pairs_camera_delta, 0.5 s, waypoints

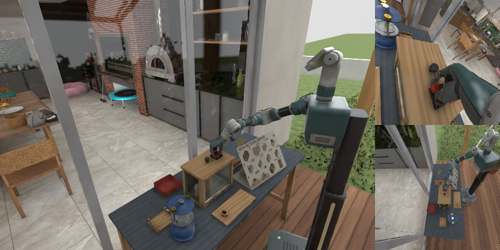R 186 196 1380, 6 90 43, -100 4 6, 4, tips 3 32 125, 28 57 126, 7 45 70, -10 42 62, -21 41 56. Base. Camera 1803, -5 -90 -43

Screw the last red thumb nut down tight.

position x=+0 y=+0 z=+0 grip=-4 thumb thumb_x=+13 thumb_y=+6 thumb_z=-2 index index_x=-9 index_y=-6 index_z=-3 middle middle_x=+0 middle_y=+0 middle_z=+0 little little_x=+0 little_y=+0 little_z=+0 | base forward=+0 left=+0 turn_left=+0.0
